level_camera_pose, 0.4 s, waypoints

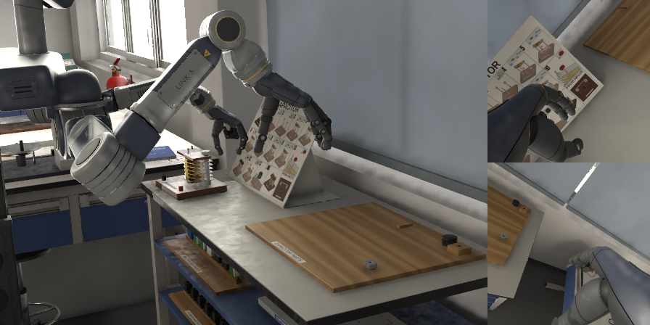R 70 292 1302, 0 100 0, 99 0 14, 96, tips 15 -12 123, 21 106 124, 4 106 125, -13 107 122, -28 104 102. L -65 483 2115, 0 100 0, -99 0 -14, 36, tips 15 -21 124, 24 -72 125, 6 -72 125, -10 -41 66, -22 -39 59. Base. Camera 651, -1 24 97, 100 5 0
R518573575500600500599500514096t500500500i500500500m500500500r500500500l500500500 L484621779500600500401500486036t500500500i500500500m500500500r500500500l500500500 B500500500

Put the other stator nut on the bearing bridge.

L500625746500600500400500498036i500500501
